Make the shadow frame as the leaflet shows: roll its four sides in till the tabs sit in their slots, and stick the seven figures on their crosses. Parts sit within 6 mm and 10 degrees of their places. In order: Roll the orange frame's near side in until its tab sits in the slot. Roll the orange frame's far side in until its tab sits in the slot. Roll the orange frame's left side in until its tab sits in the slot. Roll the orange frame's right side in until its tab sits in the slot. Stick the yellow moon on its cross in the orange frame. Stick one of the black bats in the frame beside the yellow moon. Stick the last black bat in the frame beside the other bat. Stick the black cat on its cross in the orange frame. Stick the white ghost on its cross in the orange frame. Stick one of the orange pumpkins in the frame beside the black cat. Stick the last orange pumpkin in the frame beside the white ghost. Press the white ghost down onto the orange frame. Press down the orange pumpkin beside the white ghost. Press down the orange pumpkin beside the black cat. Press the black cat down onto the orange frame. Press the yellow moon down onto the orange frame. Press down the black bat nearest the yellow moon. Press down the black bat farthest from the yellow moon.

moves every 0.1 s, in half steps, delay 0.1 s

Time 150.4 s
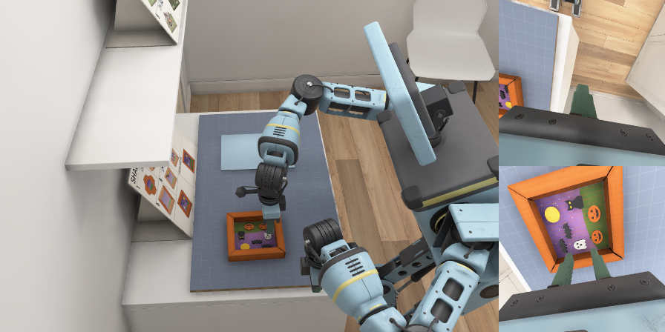C544 R510802501500600500494500600033e539731570 L538786436500600500503500400000e577743369

R493514494495500504467
R487528488490500508500
R484534487489500509500
R485532489490500508500
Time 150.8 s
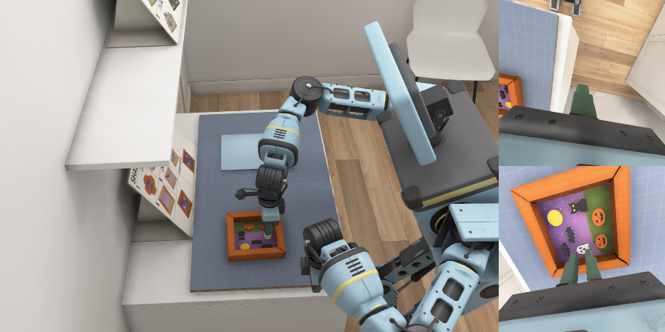C544 R507807499495600495494505600000e538734570 L538786436500600500503500400000e577743369

R491528495
R499524498
R499518498498500501500
R500510500
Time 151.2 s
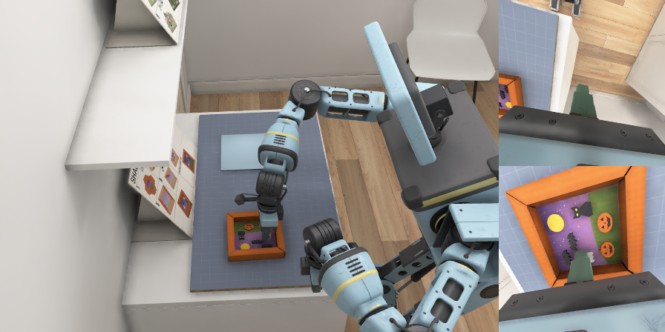C544 R506811498493599492494507600000e538736571 L538786436500600500503500400000e577743369

R500500500
R498490505
R488488535
R481490564e507488549
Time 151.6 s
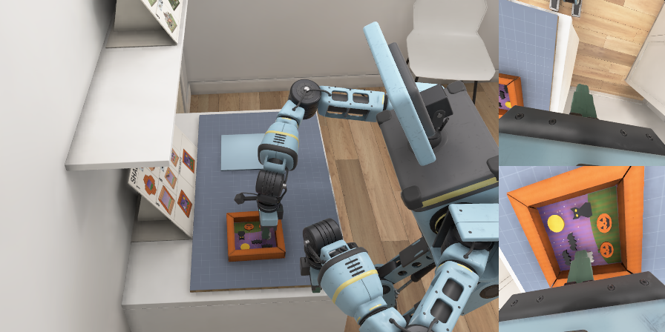C544 R505810501493599492494507600000e538736573 L538787435500600500503500400000e577743369

R484504552
R492514518
R500518500
R499510498
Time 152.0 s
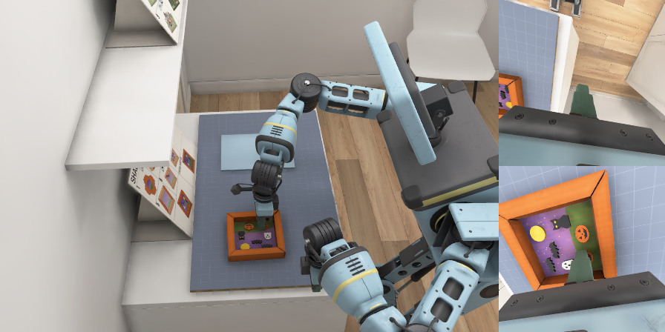C544 R503811508493599492494508600000e539736578 L538786436500600500503500400000e577743369

R499500498
R493490499
R455488497
R422492495
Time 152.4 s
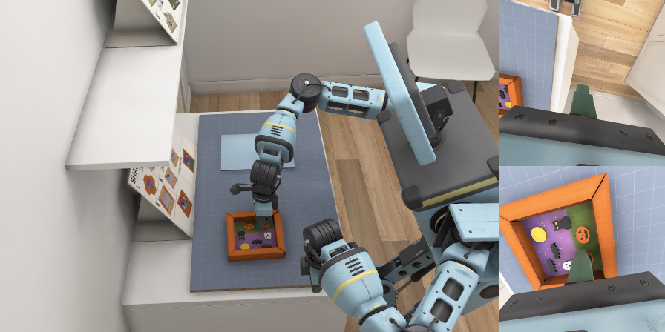C544 R499810508493599492494508600000e539736577 L538786436500600500503500400000e577743369

R440506496
R476514499
R498516501
R500508500
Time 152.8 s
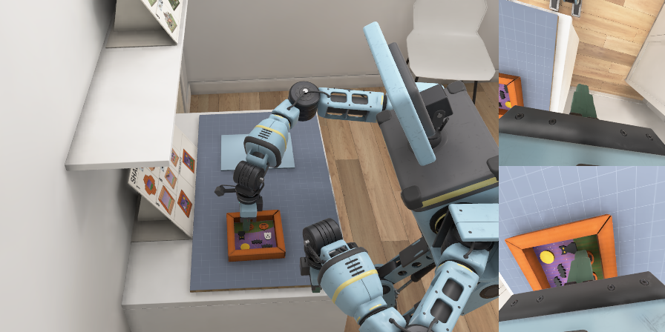C544 R491812507493599492494508599000e538739573 L538786436500600500503500400000e577743369

R500500500
R498490494
R479486470
R463490446
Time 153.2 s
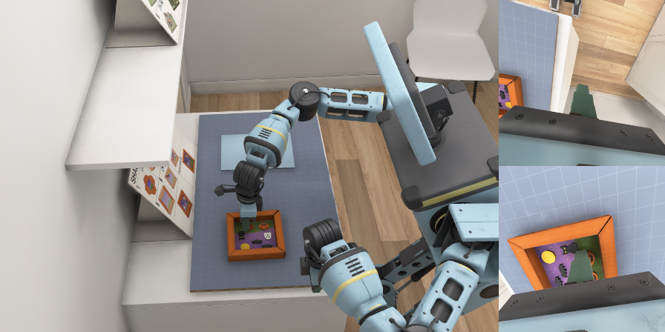C544 R489810505493599492494508600000e537739569 L538786436500600500503500400000e577743369

R473506455
R491516482
R498516501
R499510503
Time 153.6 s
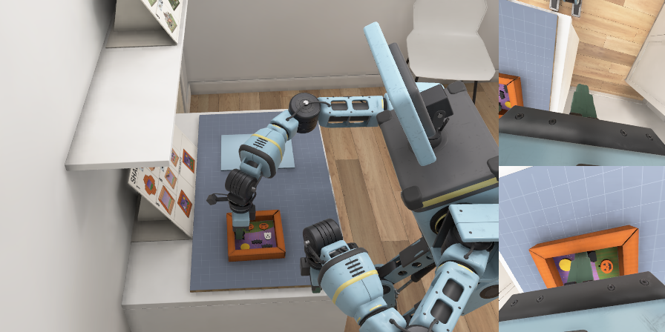C544 R486812499493599492493508599000e537742562 L538786436500600500503500400000e577743369

R499500503
R500490496
R510486457
R520490423
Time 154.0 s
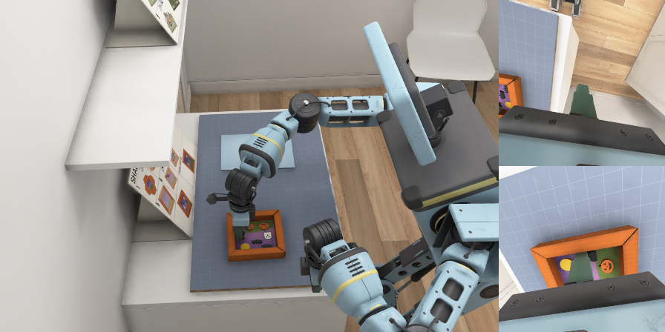C544 R486810496493599492494508600000e537741559 L538786436500600500503500400000e577743369

R518506439
R506516478
R500516500
R499510503
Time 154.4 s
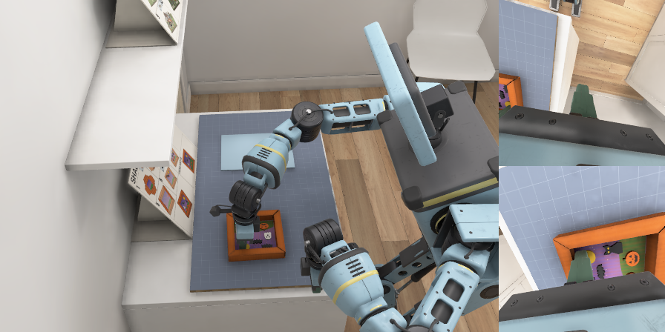C544 R489812488493599492494508600000e538743552 L538786436500600500503500400000e577743369

R500500500
R504490505
R532488521
R559492539e496464571
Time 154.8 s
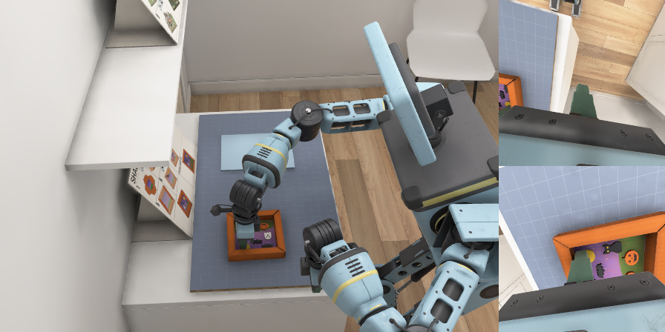C544 R491810489493599492494507600000e538741556 L538787435500600500503500400000e577743369

R548502532
R521512513
R503518501
R499514498
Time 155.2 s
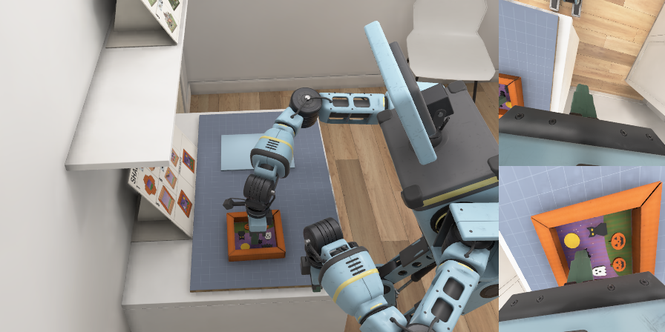C544 R498812493493599492494507600000e537738563 L538786436500600500503500400000e577743369

R497500499
R501492497
R526488483
R553490470
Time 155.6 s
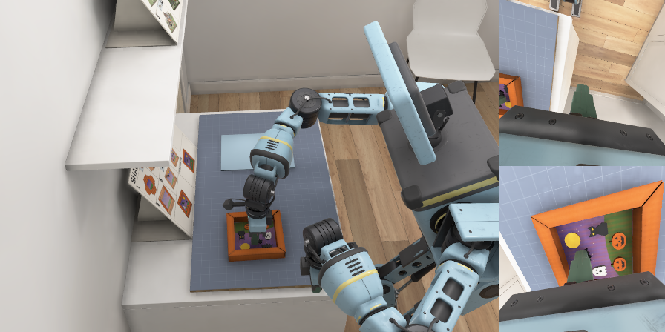C544 R500810492493599492494508600000e538737562 L538787436500600500503500400000e577743369

R544502476
R518514491
R502518499
R498512501
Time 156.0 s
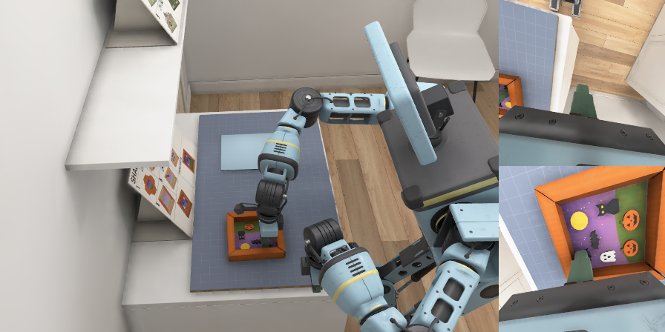C544 R506811489493599492494508600000e538737561 L538786436500600500503500400000e577743369

R498502501
R498488501
R498466501
R500448500
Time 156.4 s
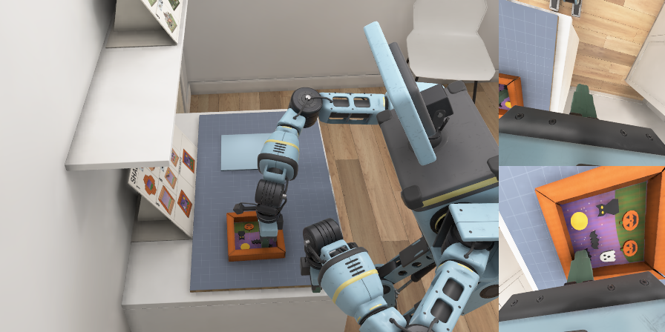C544 R505808489493599492494508600000e538735562 L538787436500600500503500400000e577743369

R500460500
R500484500
hold
hold
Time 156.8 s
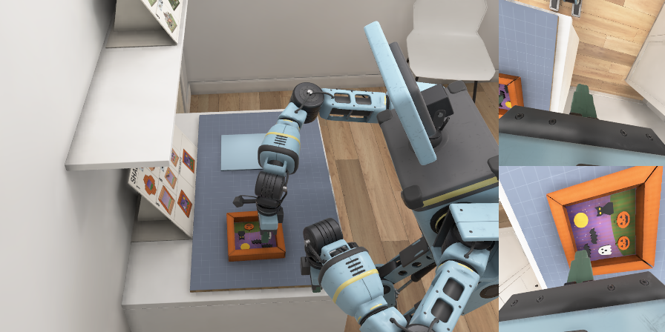C544 R505803489493599492494508600000e538733562 L538786436500600500503500400000e577743369

R496478512504500498540 L500500500500500500540
R490452523505500496540 L500500500500500500540
R484430535507500495540 L500500500500500500540
R484424539508500493540 L500500500500500500540
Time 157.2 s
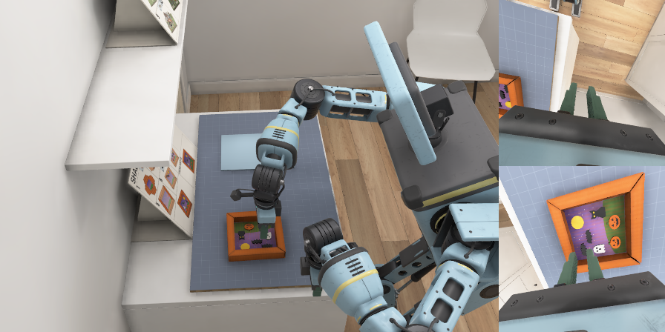C544 R503794493495600495494505600033e539729564 L538786436500600500503500400035e577743369

R485428536508500493540 L500500500500500500540
R488442529507500495540 L500500500500500500540
R492464518505500496540 L500500500500500500540
R496482510501500497534 L500500500500500500532
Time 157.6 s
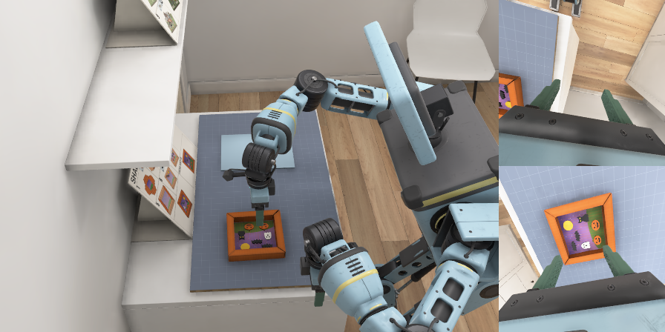C544 R501782500500600500494500600091e540723565 L538786436500600500503500400092e577743369

hold
hold
R500500500
hold
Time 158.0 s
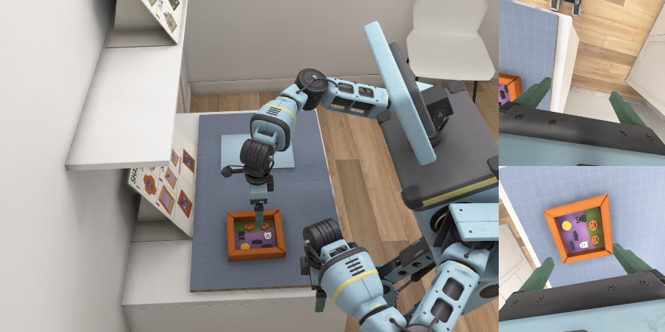C544 R501781500500600499494501600110e540723566 L538786436500600500503500400110e577743369

hold
hold
hold
hold
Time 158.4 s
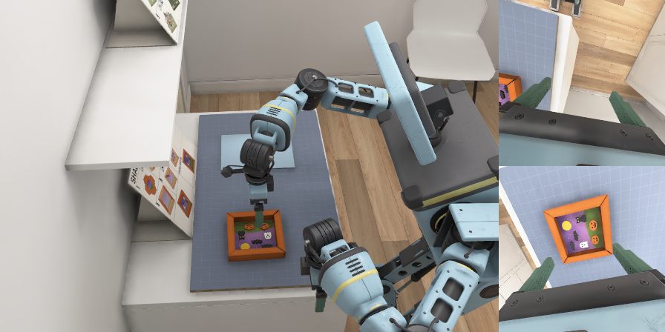C544 R501781500500600499494501600110e540723566 L538786436500600500503500400110e577743369

hold
hold
hold
hold
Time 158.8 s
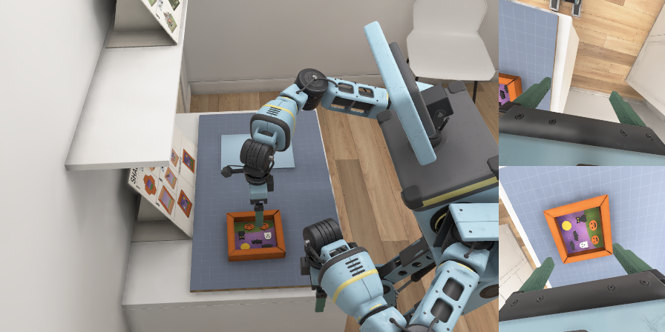C544 R501781500500600499494501600110e540723566 L538786436500600500503500400110e577743369

done
